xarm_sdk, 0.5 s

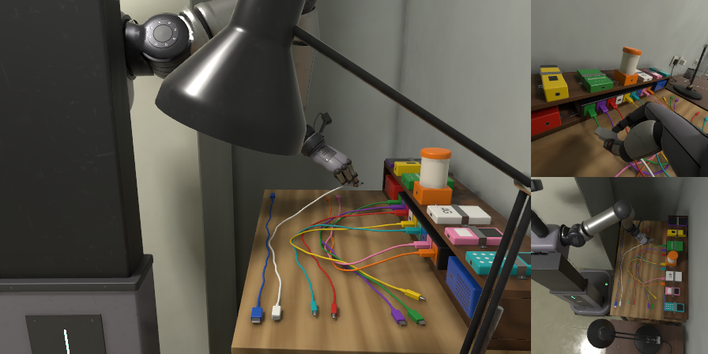R 201 -549 89, 26 -52 -81, -90 -44 0, 5, tips 13 27 104, 13 51 106, 5 38 53, -9 36 47. Base. Camera -808 -349 392, 96 1 -28, 0 -100 -1
arm.set_servo_cartesian([201.4, -549.4, 89.2, -179.8, -35.7, -64.1])
arm.set_gripper_position(52)
arm.move_thumb(13.4, 26.7, 104.3)
arm.move_index(13.0, 50.7, 105.9)
arm.move_middle(5.4, 37.8, 52.9)
arm.move_ring(-8.7, 36.2, 47.1)
base.move(0.0, 0.0, 0.0)

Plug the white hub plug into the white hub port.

arm.set_servo_cartesian([92.6, -598.3, 58.3, -179.7, -35.9, -89.4])
arm.set_gripper_position(0)
arm.move_thumb(14.1, 36.9, 101.3)
arm.move_index(14.9, 40.8, 101.9)
arm.move_middle(5.4, 37.8, 52.8)
arm.move_ring(-8.6, 35.5, 47.3)
base.move(0.0, 0.1, 0.0)
